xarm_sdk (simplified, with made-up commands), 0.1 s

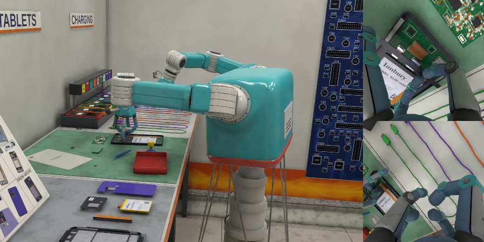R 469 -150 915, 33 12 -94, -88 -33 -35, 6, tips 0 0 123, 19 0 91, 0 19 91, -19 0 91. L 514 52 826, -1 -1 -100, 93 37 -1, 3, tips 0 7 111, 89 0 114, 0 -9 112, -92 0 113. Base. Camera -283 1464 1303, 35 -90 -25, -93 -38 4
right.set_servo_cartesian([468.5, -150.1, 914.8, -159.4, -0.5, -69.4])
right.set_gripper_position(38)
right.move_thumb(0.0, 0.0, 122.9)
right.move_index(19.4, 0.0, 91.2)
right.move_middle(0.0, 19.1, 91.2)
right.move_ring(-19.3, 0.0, 91.3)
left.set_servo_cartesian([514.3, 51.8, 826.2, -179.3, 0.1, 112.0])
left.set_gripper_position(17)
left.move_thumb(0.0, 7.4, 111.4)
left.move_index(89.4, 0.0, 113.8)
left.move_middle(0.0, -8.6, 111.9)
left.move_ring(-91.6, 0.0, 112.7)
base.move(0.0, 0.0, 0.0)

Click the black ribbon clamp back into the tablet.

right.set_servo_cartesian([468.4, -150.0, 914.9, -159.4, -0.5, -69.4])
right.set_gripper_position(43)
right.move_index(19.0, 0.0, 91.7)
right.move_middle(0.0, 19.7, 91.5)
right.move_ring(-19.0, 0.0, 91.8)
left.set_servo_cartesian([513.9, 50.6, 825.7, -179.2, 0.2, 112.3])
left.set_gripper_position(0)
left.move_thumb(0.0, 5.6, 109.9)
left.move_index(90.1, 0.0, 113.1)
left.move_middle(0.0, -5.7, 110.3)
left.move_ring(-92.4, 0.0, 112.3)
